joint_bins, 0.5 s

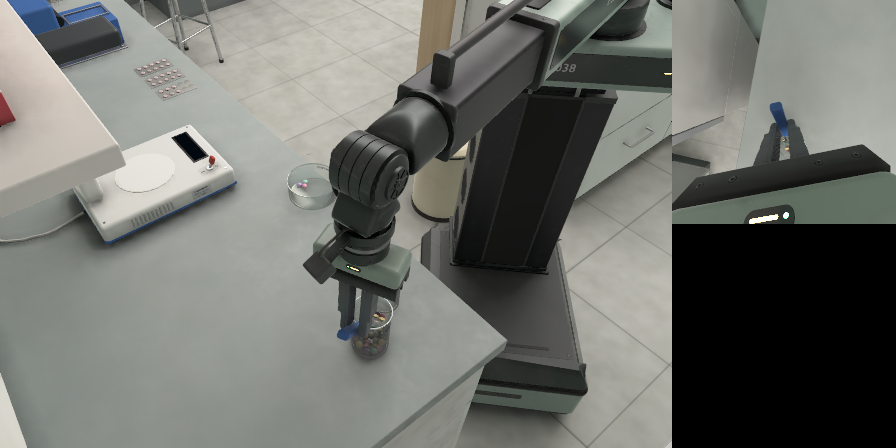R joints 32 198 1 -86 -14, 678 -387 142, 7 -3 -100, -31 -95 1, 15. Torso joints 777. Camera 1092 -348 767, -68 -11 -72, -14 99 -1

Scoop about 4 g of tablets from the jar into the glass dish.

129 122 130 132 128 0 129
